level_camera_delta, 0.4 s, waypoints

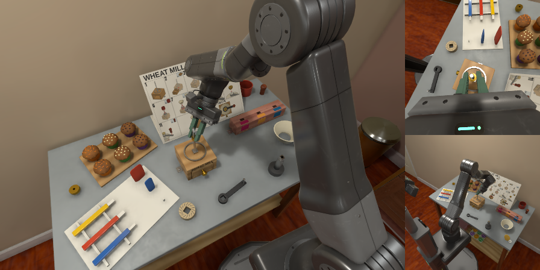R -37 587 455, -34 84 -43, -79 0 62, 17. Base. Camera 764, -1 79 62, 100 1 0

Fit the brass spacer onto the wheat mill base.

R500563501500500500483 B500500500
